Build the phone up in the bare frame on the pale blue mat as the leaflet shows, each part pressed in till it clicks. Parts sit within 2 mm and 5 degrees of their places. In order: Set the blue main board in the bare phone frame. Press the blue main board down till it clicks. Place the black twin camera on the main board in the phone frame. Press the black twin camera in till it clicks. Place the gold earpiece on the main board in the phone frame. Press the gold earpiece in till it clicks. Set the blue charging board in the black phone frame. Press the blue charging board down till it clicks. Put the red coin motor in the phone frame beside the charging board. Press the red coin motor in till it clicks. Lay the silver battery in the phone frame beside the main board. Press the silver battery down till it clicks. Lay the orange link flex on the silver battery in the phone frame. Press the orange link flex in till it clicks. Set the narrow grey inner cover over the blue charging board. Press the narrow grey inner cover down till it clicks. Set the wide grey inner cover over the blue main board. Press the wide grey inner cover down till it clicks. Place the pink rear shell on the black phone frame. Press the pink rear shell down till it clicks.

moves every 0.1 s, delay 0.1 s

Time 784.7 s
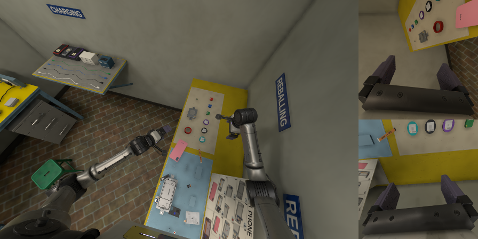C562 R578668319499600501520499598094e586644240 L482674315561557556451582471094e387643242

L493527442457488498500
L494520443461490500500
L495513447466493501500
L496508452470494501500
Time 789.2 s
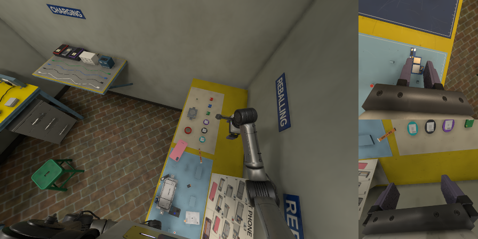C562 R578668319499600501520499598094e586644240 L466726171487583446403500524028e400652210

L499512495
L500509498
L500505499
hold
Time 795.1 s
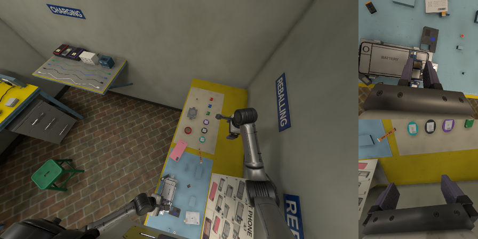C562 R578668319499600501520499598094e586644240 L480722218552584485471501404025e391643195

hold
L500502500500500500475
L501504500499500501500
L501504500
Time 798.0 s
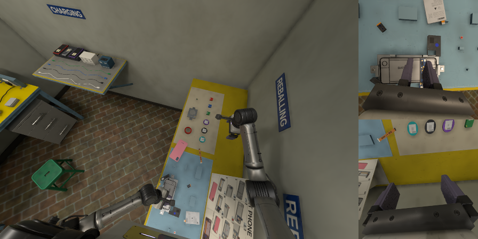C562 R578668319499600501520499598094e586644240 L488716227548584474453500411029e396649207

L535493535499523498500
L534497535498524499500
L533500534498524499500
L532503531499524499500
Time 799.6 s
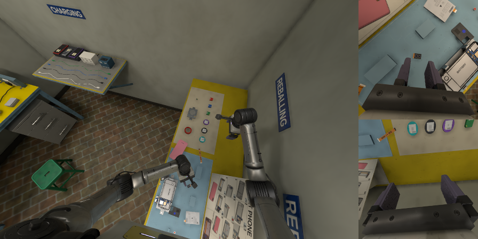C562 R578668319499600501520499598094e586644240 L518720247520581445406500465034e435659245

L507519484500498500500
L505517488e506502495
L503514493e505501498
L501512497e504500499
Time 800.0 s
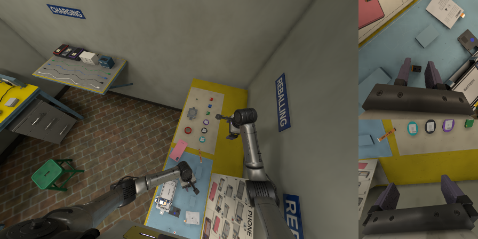C562 R578668318499600501520499598094e586644240 L520727240522581445407499463034e439660241

L501509498
L500505499
hold
hold
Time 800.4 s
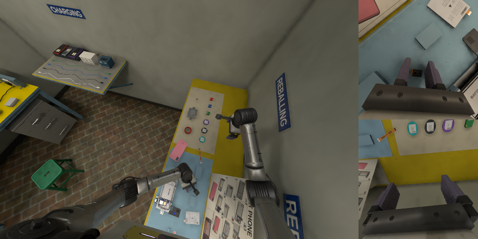C562 R578668319499600501520499598094e586644240 L521731239522581445407499463034e440660240

L500500500500500500497
L500500500500500500496
hold
L500500500500500500497
hold
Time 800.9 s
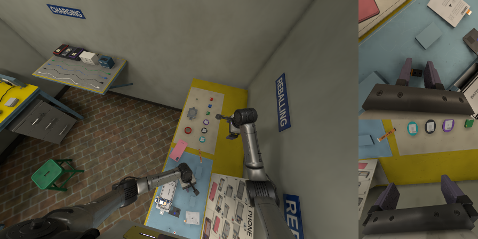C562 R578668319499600501520499598094e586644240 L521731239522581445407500463030e440660240

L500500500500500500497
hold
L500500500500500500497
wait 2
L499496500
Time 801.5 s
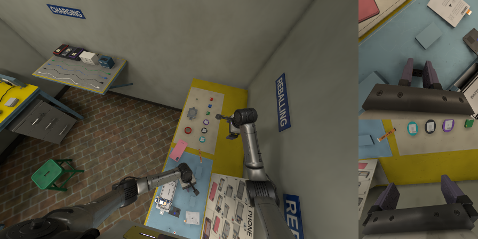C562 R578668319499600501520499598094e586644240 L521731239522581445407499463024e440660240

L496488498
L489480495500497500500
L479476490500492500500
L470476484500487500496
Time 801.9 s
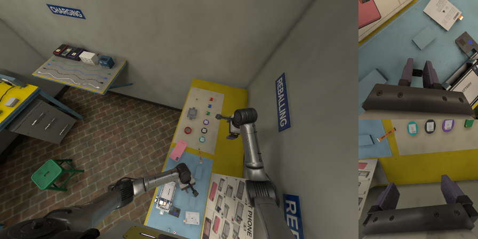C562 R578668319499600501520499598094e586644240 L518725237524581446408500460024e436660239

L462479480500482500508
L458483477500478500500
L456486477500476500500
L456490477499475500500
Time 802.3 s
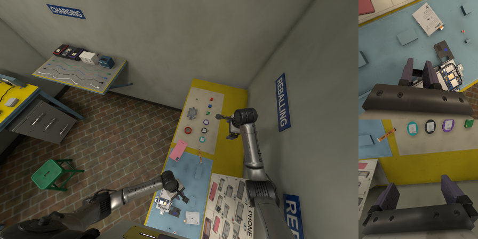C562 R578668319499600501520499598094e586644240 L504717231535581453420500440024e414658227

L456493477499475500500
L458497478500475500500
L464501481500475500500
L474505485500478500500e477477466
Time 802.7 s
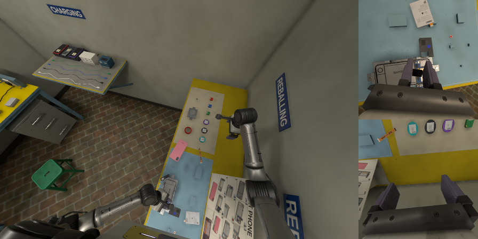C562 R578668319499600501520499598094e586644240 L484714220551581470450499413024e392648208

L485509491500482500500
L494508496501488500500
hold
L500501500
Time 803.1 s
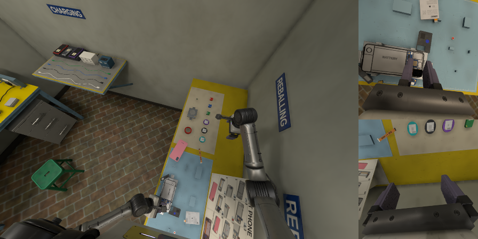C562 R578668319499600501520499598094e586644240 L478717217557581483471500404024e386641196

L499500501500500500500
hold
L503502498
L509505497500500501500
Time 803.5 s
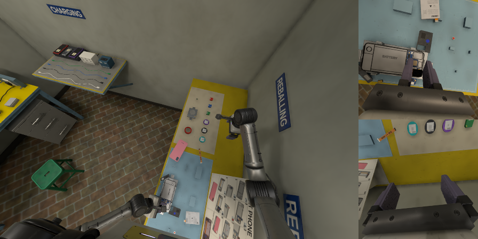C562 R578668319499600501520499598094e586644240 L478717217557581483472500404024e386640196

L513508497
L512511497500500501500
L508511498500500501500
L506510499
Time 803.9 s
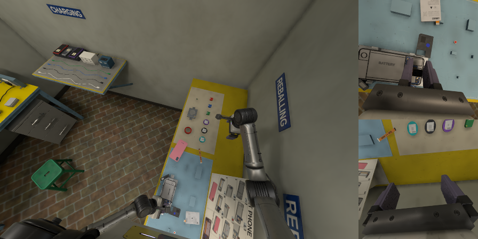C562 R578668319499600501520499598094e586644240 L483721215556581483472499404024e391643194

L504509499
L502507499
L500504499
L499502500
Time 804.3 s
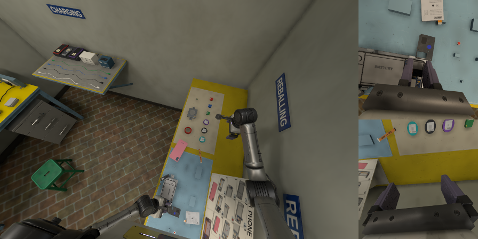C562 R578668319499600501520499598094e586644240 L484724215555582483472499404024e394645194

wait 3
L500500500500500500510
L500500500500500500507
hold
hold
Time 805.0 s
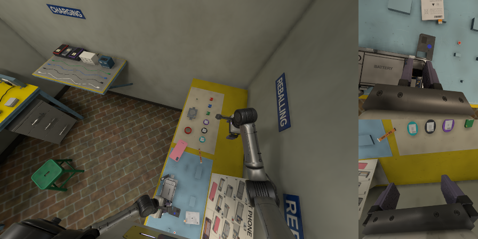C562 R578668319499600501520499598094e586644240 L484724215555582483472499404029e394645194

L500498500
L500493500
L500492500
L500495500
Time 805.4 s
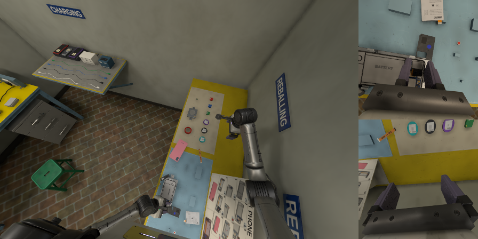C562 R578668319499600501520499598094e586644240 L484723215555582483472499404031e394645194

hold
hold
hold
L503501499500500500469
L507501499
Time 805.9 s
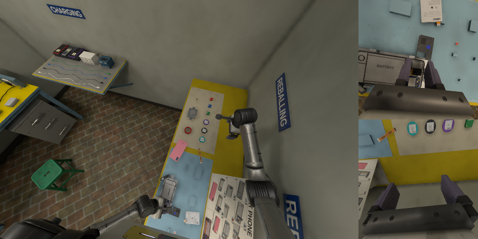C562 R578668319499600501520499598094e586644240 L484722215555582483472499404031e394644194

L509502498
L508502499501499500500
L505502499
L504502499500500500500
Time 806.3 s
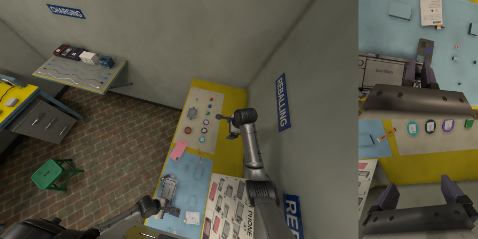C562 R578668319499600501520499598094e586644240 L487723215555582484472500404011e396645192

L502504500
L501505500
L501507499
L502507499
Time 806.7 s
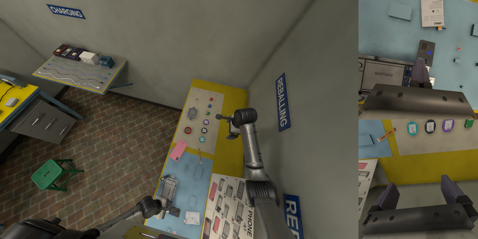C562 R578668319499600501520499598094e586644240 L488724215555582484472500404000e398646192

hold
hold
L500499501e498500503
L499495501e496499502
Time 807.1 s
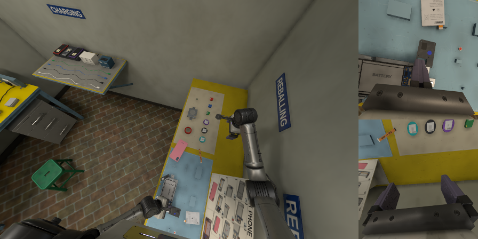C562 R578668319499600501520499598094e586644240 L488726214555582484472500404000e399647193

Le497498501
hold
hold
hold
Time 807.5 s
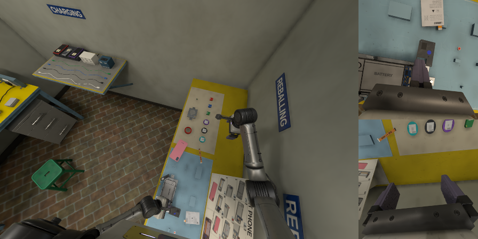C562 R578668319499600501520499598094e586644240 L488724214555582484472500404000e398646193

L498491500500500500529
L495482501
L486475503500500501500
L478473505501499502500
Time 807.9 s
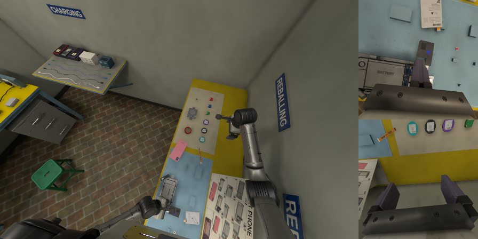C562 R578668319499600501520499598094e586644240 L487721215555582484472500404000e396645192

L470475508501499503500
L468480508e470482506
L473489507500499502500e475485508
L480496505501499502500
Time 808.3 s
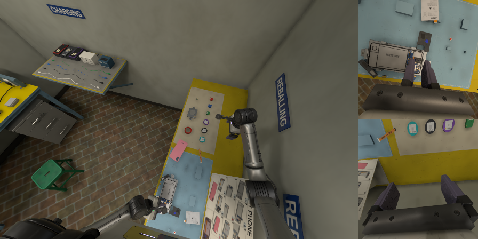C562 R578668318499600501520499598094e586644240 L476711217553584485473500404023e385638192

L490500502
L496501501500500501500
hold
L501500500
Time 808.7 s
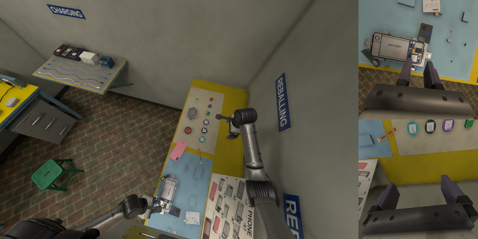C562 R578668319499600501520499598094e586644240 L470710219551585486474500403029e381635194

hold
hold
L508505498502500503500
L516510495504501507500
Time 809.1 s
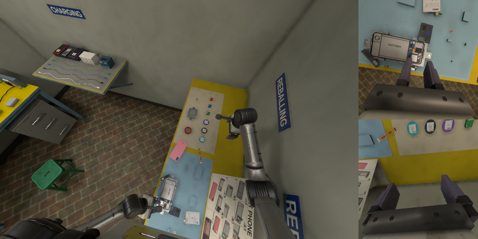C562 R578668319499600501520499598094e586644240 L471710219551585486474500404029e381635193

L523515492505501511500
L523518494506501513500
L520520495506501512500
L516520496505500509500
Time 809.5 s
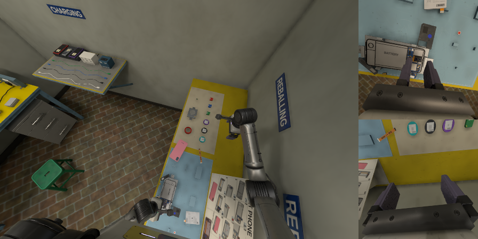C562 R578668319499600501520499598094e586644240 L480717216537593492472503404029e394641185

L511518497503500506500
L508516498
L504513499e507505504
L502510499e502504504
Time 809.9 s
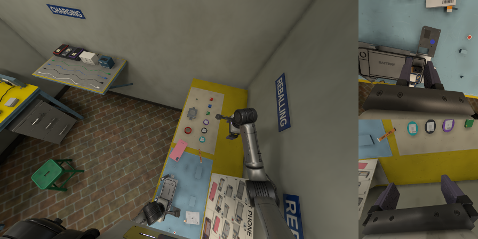C562 R578668319499600501520499598094e586644240 L484724215530595496472505404029e405645182

Le501502502
L500502500
L500501500
hold
L500501500500500500497
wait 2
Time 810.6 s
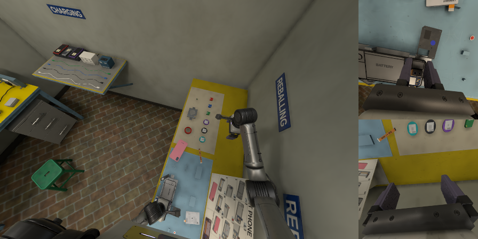C562 R578668319499600501520499598094e586644240 L485726215530595496472505404029e406646183

L500501501501500500497
hold
hold
L500499501
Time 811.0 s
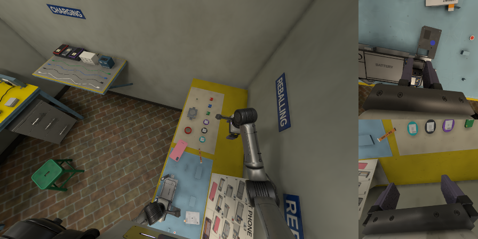C562 R578668319499600501520499598094e586644240 L485726215529596496472505404024e406646183

L500492501
L498483500499500500500
L494474501496500500500
L491472502494500501500e486496504
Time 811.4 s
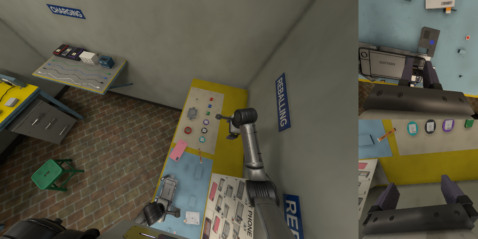C562 R578668319499600501520499598094e586644240 L484721215529595495472504404024e405645182

L492488503493500501500
L494507502493501501500
L497511501
hold
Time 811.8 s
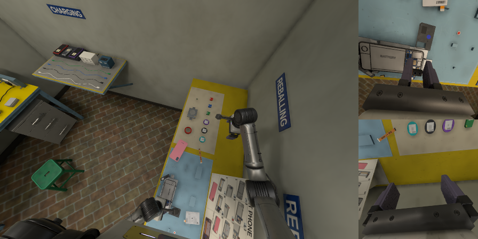C562 R578668319499600501520499598094e586644240 L481718216528595486471494405024e401644185

hold
hold
L507503498500499500500
L514506496
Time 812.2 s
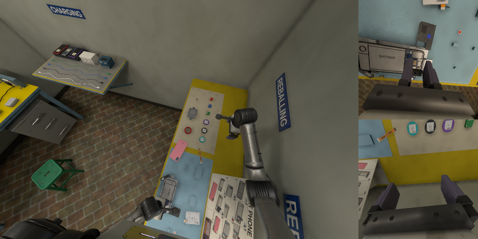C562 R578668319499600501520499598094e586644240 L481718216528595486471494404024e401645185

L517509495
L514510496
L510511498
L507510498
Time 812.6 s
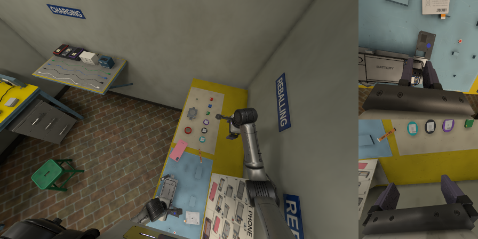C562 R578668319499600501520499598094e586644240 L486722214528595486472494404024e407647184

L504509499
L502507500
hold
hold
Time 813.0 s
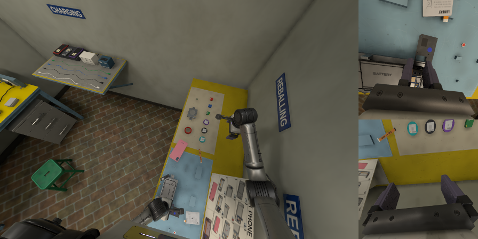C562 R578668319499600501520499598094e586644240 L489726214528595486472494404024e410648185

hold
L500500500500499500507
hold
hold
hold
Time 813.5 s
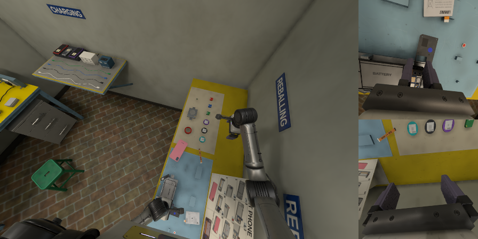C562 R578668319499600501520499598094e586644240 L489726214528595486472494404028e410648184

hold
hold
L500497499
L500493500
L499492500
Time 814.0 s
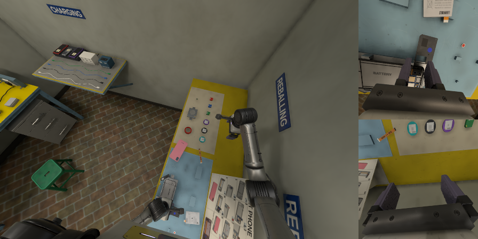C562 R578668319499600501520499598094e586644240 L489725214528595486472494404031e410648184

hold
L500499500
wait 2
L500501501501500500469
L501501501503500500500e498500502
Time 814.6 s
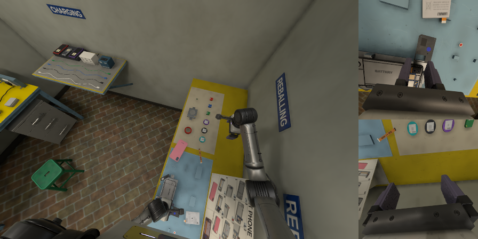C562 R578668319499600501520499598094e586644240 L489723214528595486472494404031e410648183

L501501501504500499500e498499501
L500502501503500499500
L500503501502500500500
L500503501
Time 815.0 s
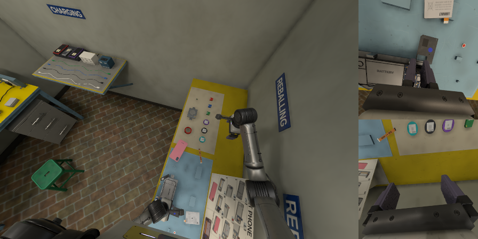C562 R578668319499600501520499598094e586644240 L489724214529595490472498404010e409647184

L501504501
L500505500
L501507500
L501509499
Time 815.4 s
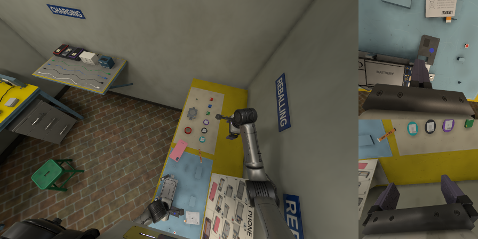C562 R578668319499600501520499598094e586644240 L489725215529595491472499404000e410648184

L501509499
L501508499
L501505500
L500501500
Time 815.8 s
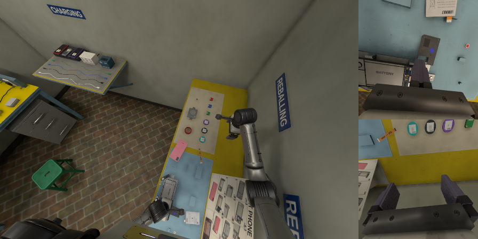C562 R578668319499600501520499598094e586644240 L489726215528596491473499404000e410648183

L500500500
hold
hold
L500494501500503499523
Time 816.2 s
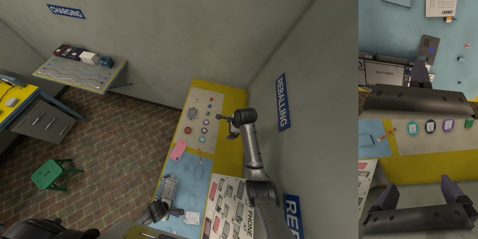C562 R578668319499600501520499598094e586644240 L489725215528595491472499404000e410648183

L499487503500508500500
L498485505501517501500
L497488506501527501500e487509532
L495490508500534501500e487511542
